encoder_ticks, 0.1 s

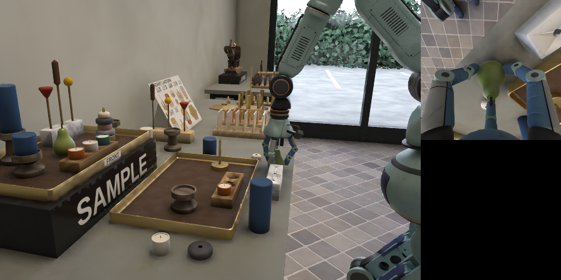R joints -11 27 121 -5 23 -14, 382 80 32, 0 -1 -100, 87 50 0, 49, tips 0 -32 146, 28 16 146, -28 17 146. Torso joints 261. Base. Camera 74 1124 428, 45 -84 -29, -88 -47 1
1920,2358,3428,1991,2311,1885,49,0,-32,146,28,16,146,-28,17,146,261,0,0,2048

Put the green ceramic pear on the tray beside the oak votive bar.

1920,2350,3429,1992,2319,1883,34,0,-19,142,11,7,140,-11,6,140,261,0,0,2048
